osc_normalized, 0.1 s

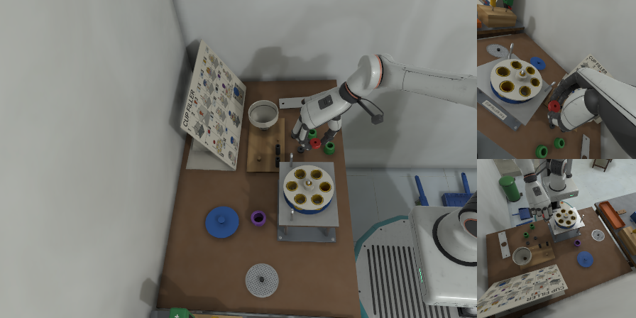R 501 -236 211, 1 -1 -100, 98 17 1, 28, tips 21 44 176, 33 92 178, 9 93 177, -15 61 79, -31 59 72. Base. Camera 596 445 1173, 13 -53 -84, -99 -8 -10

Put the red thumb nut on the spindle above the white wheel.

[0.021, 0.128, 0.047, 0.005, -0.003, 0.073, 0.81, 0.000, 0.000, 0.000, 0.000, 0.000, 0.000, 0.000, 0.000, 0.000, 0.000, 0.000, 0.000, 0.000, 0.000, 0.000, 0.000, 0.000, 0.000]
